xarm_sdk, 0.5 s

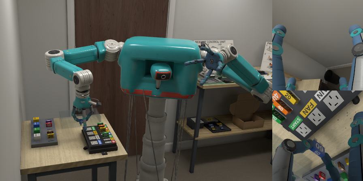R 407 -330 104, -11 -6 -99, 46 -89 0, 23, tips 0 -18 123, 80 0 121, 0 18 122, -80 0 120. L 461 188 420, 82 -57 -11, -57 -82 -5, 126, tips 0 73 123, 73 0 123, 0 -73 123, -73 0 123. Base. Camera 1643 71 705, -94 -11 -33, -14 99 5
right.set_servo_cartesian([406.6, -330.2, 103.7, 179.8, 7.3, 27.1])
right.set_gripper_position(155)
right.move_thumb(0.0, -18.4, 122.6)
right.move_index(80.0, 0.0, 120.6)
right.move_middle(0.0, 18.1, 122.5)
right.move_ring(-80.4, 0.0, 120.4)
left.set_servo_cartesian([460.9, 188.2, 419.7, -153.1, -83.1, -61.7])
left.set_gripper_position(850)
left.move_thumb(0.0, 72.7, 123.1)
left.move_index(72.8, 0.0, 123.1)
left.move_middle(0.0, -72.8, 123.1)
left.move_ring(-72.8, 0.0, 123.1)
base.move(0.0, 0.0, 0.0)

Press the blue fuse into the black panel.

right.set_servo_cartesian([404.4, -229.3, 85.5, 180.0, 7.3, 27.1])
right.set_gripper_position(57)
right.move_thumb(0.0, -1.4, 113.8)
right.move_index(83.9, 0.0, 117.6)
right.move_middle(0.0, -6.0, 108.8)
right.move_ring(-84.5, 0.0, 117.5)
left.set_servo_cartesian([460.9, 188.3, 419.5, -152.7, -83.1, -62.2])
